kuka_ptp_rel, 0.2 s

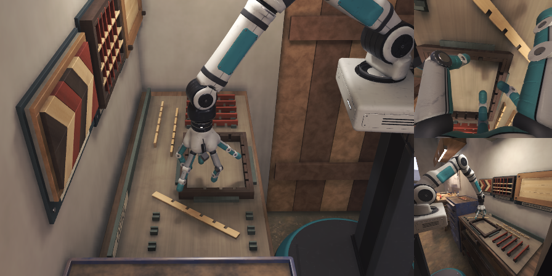R joints -23 46 96 0 37 67, 576 221 96, 0 0 -100, 73 -69 0, 68, tips 0 -51 146, 112 -37 129, 22 31 140, -22 30 139, -113 -37 129. Torso joints 746. Base. Camera 463 1218 881, 8 -83 -56, -100 -9 -1

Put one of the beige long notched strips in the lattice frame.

PTP_REL {A1 -1.60, A2 0.73, A3 -1.46, A4 -0.29, A5 0.89, A6 12.16}
GRIP(51.0)
SET_thumb({thumb_x 0.0, thumb_y 6.8, thumb_z -5.0})
SET_middle({middle_x -3.8, middle_y -5.7, middle_z -4.2})
SET_ring({ring_x 3.8, ring_y -5.6, ring_z -2.5})
